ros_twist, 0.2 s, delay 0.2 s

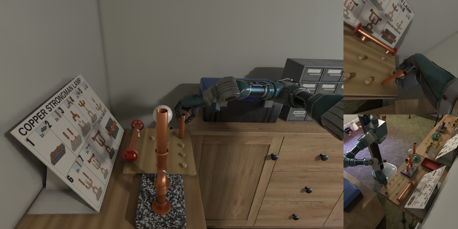R 455 -473 918, 22 -23 -95, 88 -37 30, 15, tips 15 31 124, 22 62 126, 4 60 126, -10 40 66, -22 39 59. Base. Camera 592 259 1327, -11 -88 -46, -99 11 3

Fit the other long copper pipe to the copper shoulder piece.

twist: {linear: {x: 0.038, y: 0.092, z: 0.162}, angular: {x: 0.01, y: 0.01, z: 0.17}}
gripper: {position: 0.000}
thumb: {thumb_x: 0.000, thumb_y: 0.000, thumb_z: 0.000}
index: {index_x: 0.000, index_y: 0.000, index_z: 0.000}
middle: {middle_x: 0.000, middle_y: 0.000, middle_z: 0.000}
ring: {ring_x: 0.000, ring_y: 0.000, ring_z: 0.000}
little: {little_x: 0.000, little_y: 0.000, little_z: 0.000}
cmd_vel: {linear: {x: 0.000, y: 0.000}, angular: {z: 0.00}}
